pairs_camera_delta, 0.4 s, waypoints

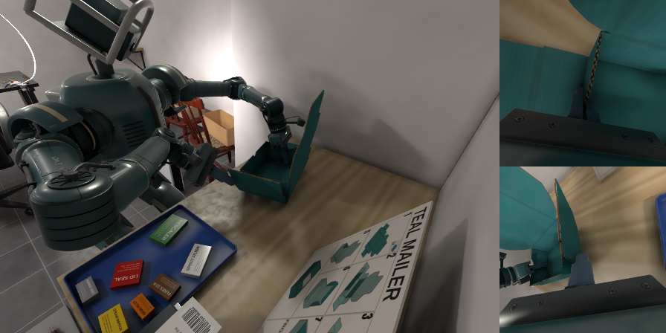R -55 41 669, 78 48 39, -37 87 -33, 0. L 145 -27 914, 30 88 38, -43 48 -77, 2. Base. Camera 512, 1 -83 -56

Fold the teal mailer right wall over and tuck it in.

R: position x=+48 y=-20 z=+0 rotation rx=+9.9 ry=-8.6 rz=+0.6 grip=+36 | L: position x=-1 y=+9 z=+8 rotation rx=+0.9 ry=+0.7 rz=-0.2 grip=-2 | base forward=+0 left=+0 turn_left=+0.0
